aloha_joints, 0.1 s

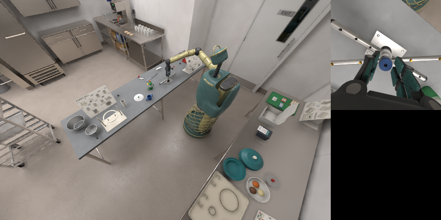R joints 105 15 75 88 105 79 -129, 765 105 962, -1 0 -100, -31 95 1, 40. Torso joints 602. Base. Camera -379 1156 2145, 44 -37 -82, -67 -75 -2
[1.831, 0.270, 1.304, 1.539, 1.838, 1.387, -2.251, 0.36, 0.602, 0.000, 0.000, 0.000]

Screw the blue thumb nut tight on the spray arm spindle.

[1.834, 0.267, 1.301, 1.538, 1.833, 1.388, -2.249, 0.20, 0.602, 0.000, 0.000, 0.000]
